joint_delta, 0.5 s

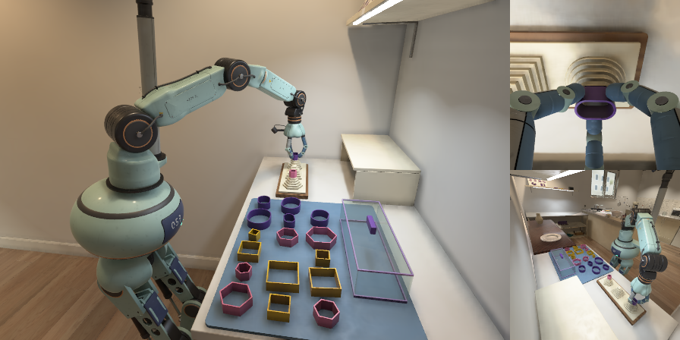R joints -49 60 52 -6 63 -8, 436 512 85, 2 0 -100, 50 87 1, 27, tips 0 -20 145, 18 11 146, -20 11 146. Torso joints 300. Base. Camera 476 -740 525, -16 91 -38, 99 17 -2

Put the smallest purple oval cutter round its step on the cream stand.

R500500499500501500508t500495500i504502500m497502500 B500500500
